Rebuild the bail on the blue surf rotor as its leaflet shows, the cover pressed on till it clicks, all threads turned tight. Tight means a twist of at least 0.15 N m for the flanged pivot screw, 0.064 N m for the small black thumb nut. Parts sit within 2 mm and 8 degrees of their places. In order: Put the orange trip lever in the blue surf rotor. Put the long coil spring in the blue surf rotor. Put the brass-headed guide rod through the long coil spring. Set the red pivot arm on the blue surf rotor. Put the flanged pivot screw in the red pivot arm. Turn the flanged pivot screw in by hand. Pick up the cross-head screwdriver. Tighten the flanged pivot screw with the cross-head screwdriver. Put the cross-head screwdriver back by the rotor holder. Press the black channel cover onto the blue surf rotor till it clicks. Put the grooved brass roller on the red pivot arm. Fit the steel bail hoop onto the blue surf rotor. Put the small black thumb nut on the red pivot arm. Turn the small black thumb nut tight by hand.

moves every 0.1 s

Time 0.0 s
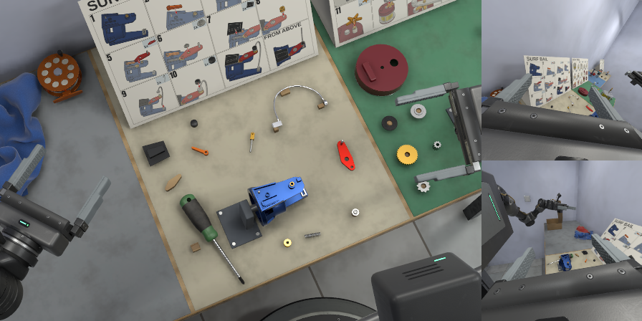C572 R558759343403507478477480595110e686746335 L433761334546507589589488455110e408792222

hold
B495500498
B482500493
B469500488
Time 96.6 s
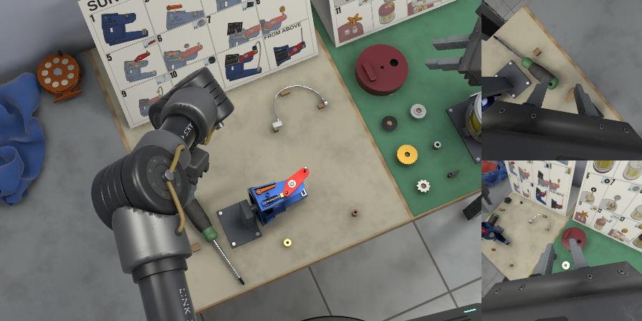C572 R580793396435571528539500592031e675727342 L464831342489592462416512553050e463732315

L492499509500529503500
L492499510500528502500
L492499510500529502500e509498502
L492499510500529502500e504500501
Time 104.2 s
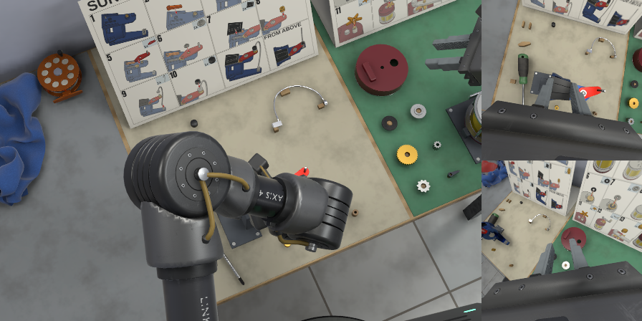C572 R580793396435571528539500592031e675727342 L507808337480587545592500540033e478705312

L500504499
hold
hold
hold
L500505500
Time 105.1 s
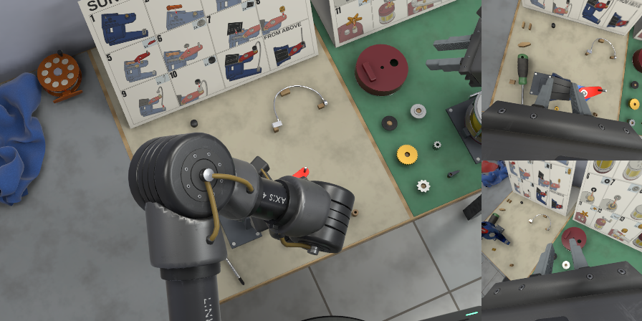C572 R580793395435571528539500592031e675727342 L507809337479586547592500540033e479706313

hold
L500508500
L500504500
L500500500
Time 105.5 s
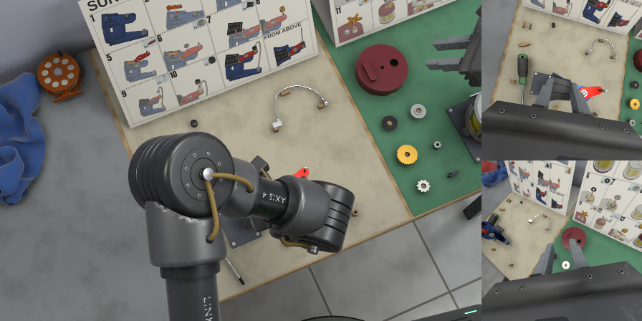C572 R580793396435571528539500592031e675727342 L507809337480586546592500540033e479706313

L500497500
L500496500
hold
hold
hold
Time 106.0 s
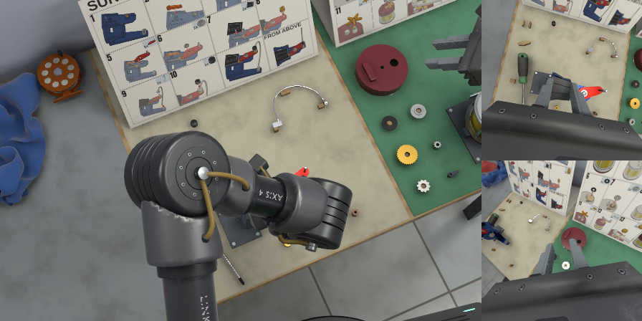C572 R580793396435571528539500592031e675727342 L507809337480587545592500540033e478706312

L500497500
L500498500501501500510
L500499500501501500509
hold
L500500499500500500500
L500499499
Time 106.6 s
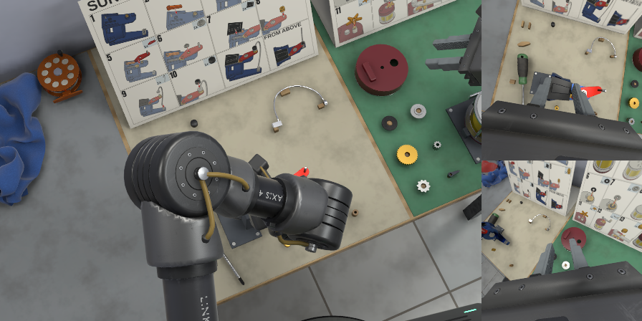C572 R580793396435571528539500592031e675727342 L507809337480587546592500539042e478706312

L500494499
L500488498500502500500
L503485489500509500500
L506486478500518500487e491484491
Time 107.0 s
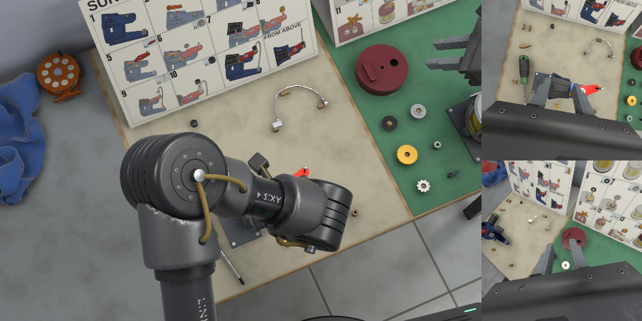C572 R580793396435571528539500592031e675727342 L507805336482587546593500535042e476703311

L509494469500523500500
L511503465500525500500
L513518465500526500500
L514530469500526500500
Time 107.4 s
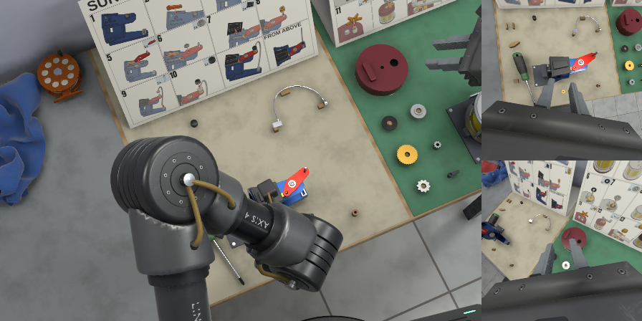C572 R580793396435571528539500592031e675727342 L511805323498587550600500503029e475703310

L512542478500522500500
L511549487500518499500
L508549495500513499500
L505545501500509500500e470562501
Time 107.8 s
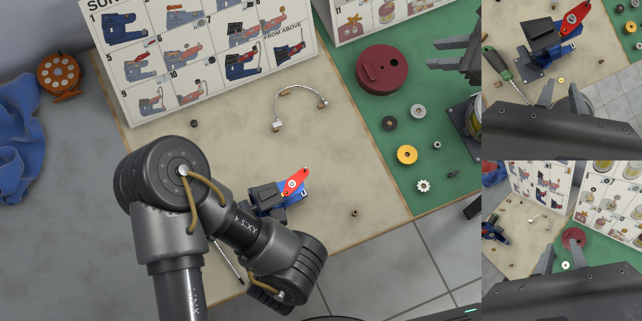C572 R580793396435571528539500592031e675727342 L516823317512587549597500477029e469727316

L503536504500506500500e473547496
L502526505e481532495
L501514503e488519496
hold
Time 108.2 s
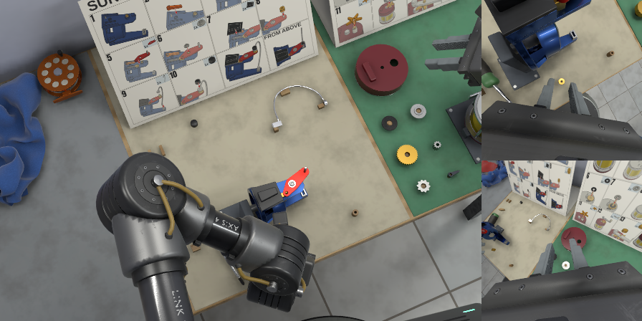C572 R580793396435571528539500592031e675727342 L517834319514587548596500472029e462741315

hold
hold
L502506503
L503512506
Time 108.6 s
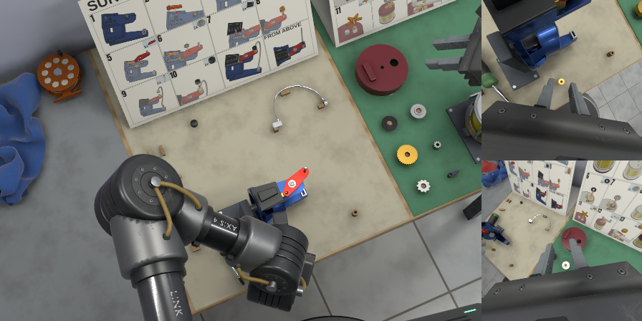C572 R580793396435571528539500592031e675727342 L517835319514587548596500472029e461743314

L504517508
L502516507
L502514505
L501510503
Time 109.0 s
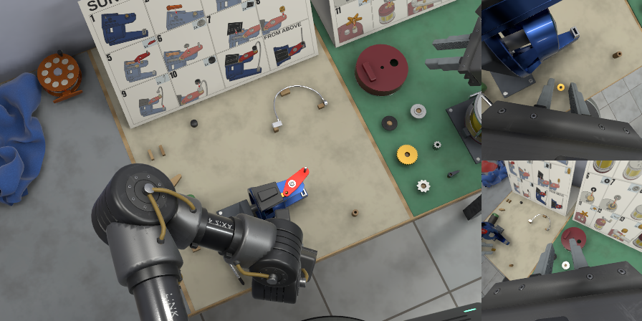C572 R580793396435571528539500592031e675727342 L518841322514587548596500472029e458750313

L501506501
hold
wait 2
L500500500500500500479
hold
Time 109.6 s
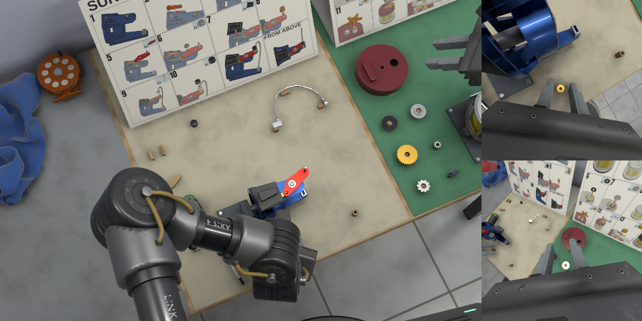C572 R580793396435571528539500592031e675727342 L518843322514587548596500472029e457752312

hold
hold
hold
hold
L499500500500500500495
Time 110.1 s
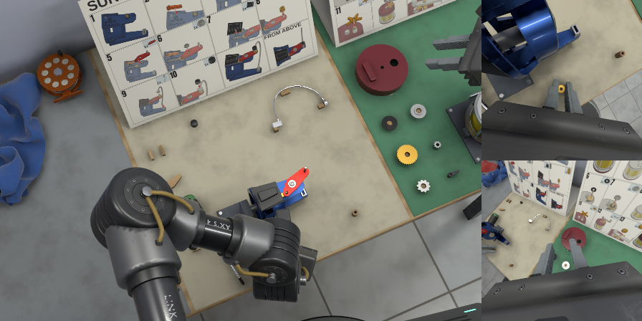C572 R580793396435571528539500592031e675727342 L519843322514587548596500472013e457752312

hold
hold
hold
L500494499
L501486498
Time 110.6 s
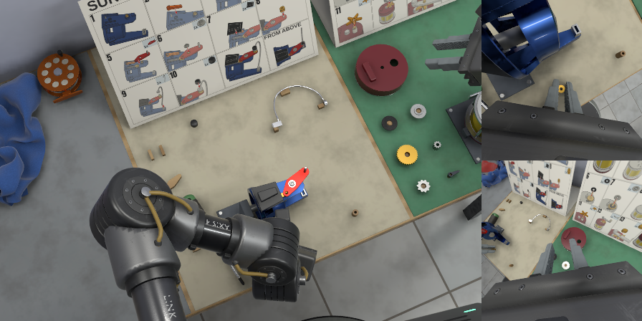C572 R580793396435571528539500592031e675727342 L518842322514587548596500472012e457751312

L503474494
L504464490500499500500
L505453490500498500500e537441511
L506446495500497501500
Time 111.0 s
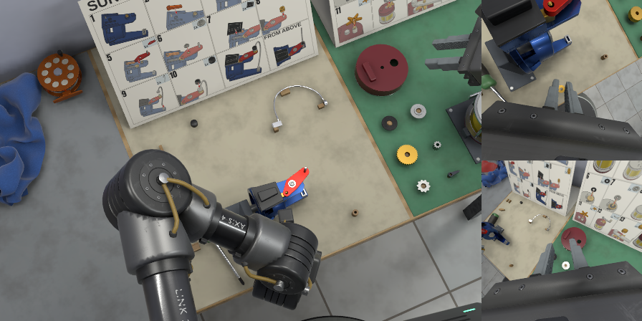C572 R580793396435571528539500592031e675727342 L520829319514586548596499473012e466736316

L507444507500496501500
L507446519500495501500
L506452533500495500500
L505461543500494500500
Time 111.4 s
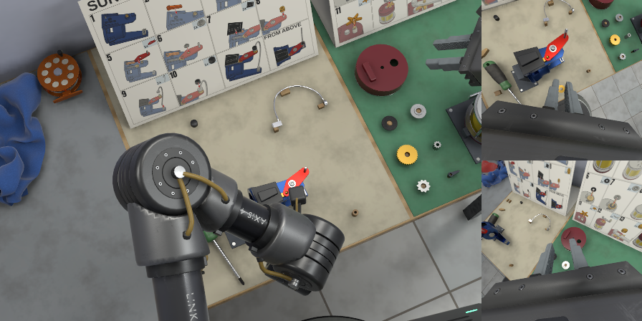C572 R580793396435571528539500592031e675727342 L522809325510587549598501479012e471713313

L504471549500494499500e486482490
L504480549500494500500
L503489542500495500500
L502498530500496500500
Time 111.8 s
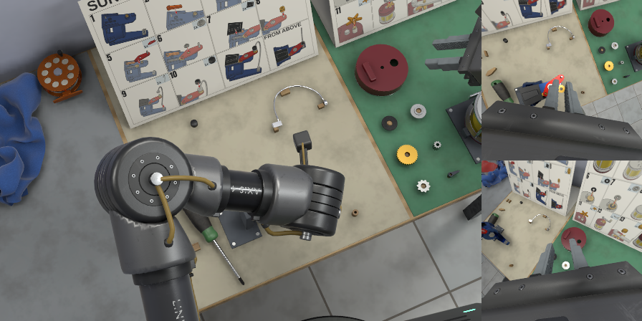C572 R580793396435571528539500592031e675727342 L524800344506587549599500487012e467708311

L501503516
L500505505501499500500
hold
hold
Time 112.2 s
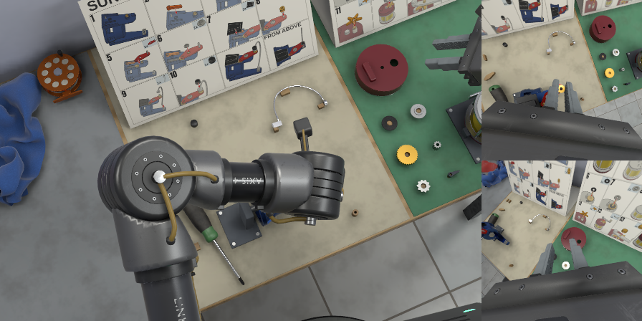C572 R580793396435571528539500592031e675727342 L524801348505587550599500489012e468710312

L500500500
hold
hold
hold
L500501500500500499500
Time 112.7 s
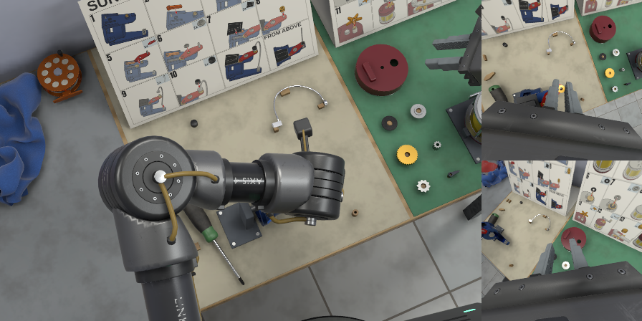C572 R580793396435571528539500592031e675727342 L524801348505587550599500489012e468710312

L500502501
L500502501
L500502500
L500502500
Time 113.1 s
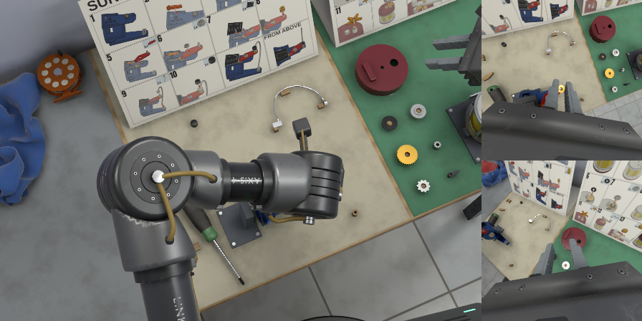C572 R580793396435571528539500592031e675727342 L524802348506587550599500489012e467711312

L500503500
L500503500
L500505499
L500507500
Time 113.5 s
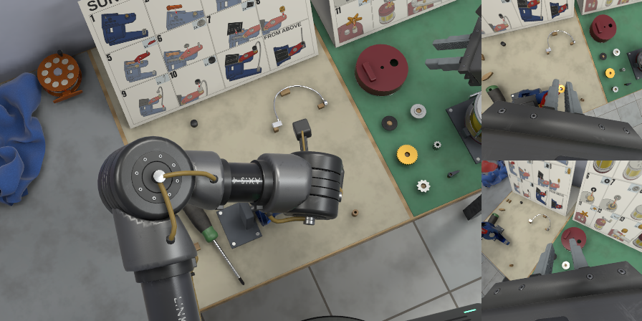C572 R580793396435571528539500592031e675727342 L524803348506587550599500489012e467712312

L500509500
L500509500
L500508500
L499506500
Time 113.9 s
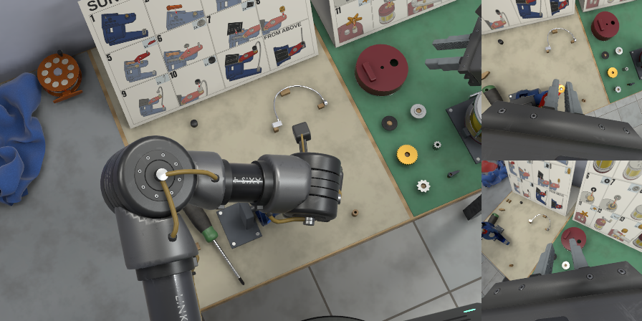C572 R580793396435571528539500592031e675727342 L524807348506587550599500489012e468715313

L500505500
hold
L500501500
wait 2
L500500500500500500512
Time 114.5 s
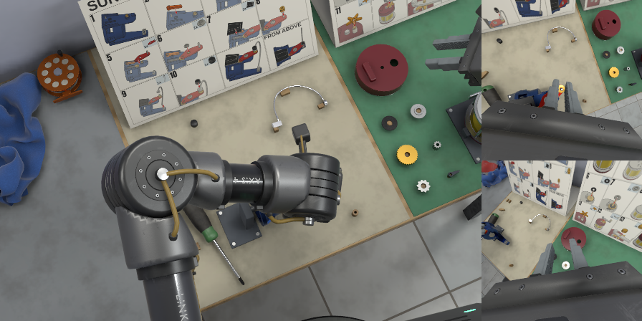C572 R580793396435571528539500592031e675727342 L524808348506587550599500489012e468717314

hold
hold
hold
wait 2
L500497499
